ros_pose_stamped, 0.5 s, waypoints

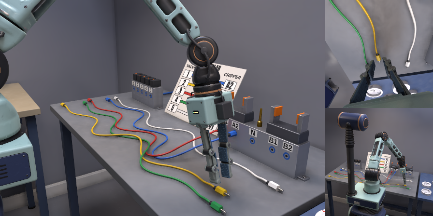R 476 -234 58, 3 -25 -97, 99 12 0, 30. Base. Camera 17 -694 422, 52 80 -31, 84 -54 0
pose: {position: {x: 0.4757, y: -0.2338, z: 0.0585}, orientation: {x: 0.657, y: 0.742, z: -0.085, w: 0.096}}
gripper: {position: 0.0296}
base: {forward: 0.0000, left: 0.0000, turn_left: 0.000}

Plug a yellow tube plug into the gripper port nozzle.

pose: {position: {x: 0.4763, y: -0.2337, z: 0.0266}, orientation: {x: 0.650, y: 0.749, z: -0.084, w: 0.097}}
